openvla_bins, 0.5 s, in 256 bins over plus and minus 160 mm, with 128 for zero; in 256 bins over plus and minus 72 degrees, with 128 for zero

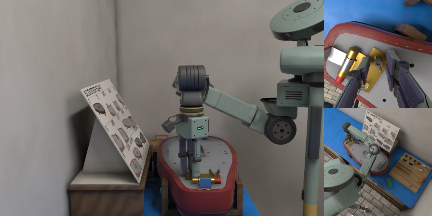R 81 165 940, 2 99 15, -46 -13 88, 29. Base. Camera 451, -2 -99 -15

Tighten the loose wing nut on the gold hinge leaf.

112 119 132 128 128 128 61 128 128 128
